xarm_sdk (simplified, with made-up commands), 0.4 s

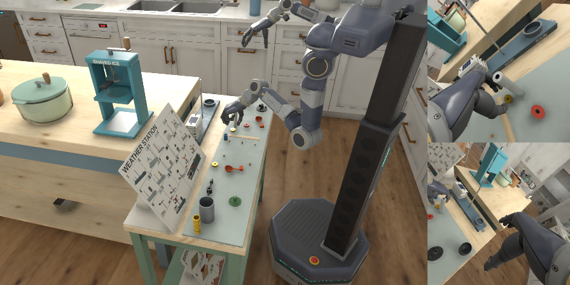R 584 -117 1118, 10 14 -98, 57 80 17, 96, tips 15 -12 123, 21 106 124, 4 106 125, -13 107 122, -28 104 102. L 459 200 862, 0 0 -100, -88 -48 0, 36, tips 15 -22 124, 23 -72 125, 6 -73 125, -10 -40 66, -21 -39 60. Base. Camera -356 1167 1705, 56 -57 -61, -73 -69 -2
right.set_servo_cartesian([584.3, -116.5, 1117.5, 170.0, 0.1, 144.8])
right.set_gripper_position(850)
right.move_thumb(14.9, -12.0, 123.1)
right.move_index(21.1, 105.7, 124.2)
right.move_middle(3.9, 106.3, 125.3)
right.move_ring(-12.5, 106.7, 121.6)
right.move_little(-28.1, 104.4, 102.2)
left.set_servo_cartesian([458.7, 199.5, 861.9, 179.9, 0.1, -61.1])
left.set_gripper_position(318)
left.move_thumb(15.2, -21.5, 124.4)
left.move_index(23.3, -72.2, 125.0)
left.move_middle(6.2, -72.7, 125.3)
left.move_ring(-9.7, -40.3, 66.4)
left.move_little(-21.1, -39.2, 59.9)
base.move(0.0, 0.0, 0.0)

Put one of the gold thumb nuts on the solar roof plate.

right.set_servo_cartesian([584.3, -116.3, 1117.5, 170.1, 0.1, 144.8])
left.set_servo_cartesian([459.2, 199.6, 846.4, 180.0, 0.0, -61.3])
left.set_gripper_position(323)
left.move_thumb(15.3, -21.2, 124.5)
left.move_index(23.3, -72.4, 125.0)
left.move_middle(6.1, -73.2, 124.9)
left.move_ring(-9.8, -40.3, 65.9)
left.move_little(-21.0, -38.8, 59.9)
